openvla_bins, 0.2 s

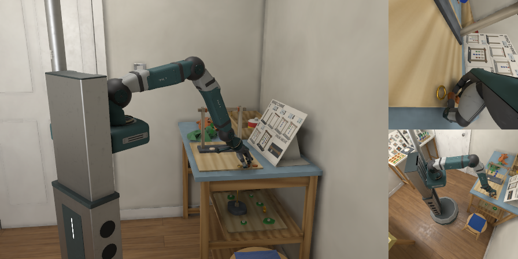R 272 186 1689, 40 91 4, 46 -24 86, 8, tips 17 30 106, 18 62 107, 6 44 74. Base. Camera 648, 0 -96 -27

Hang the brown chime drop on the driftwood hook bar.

128 128 128 128 128 128 0 128 133 126 129 123 126 128 128 126 128 128 128
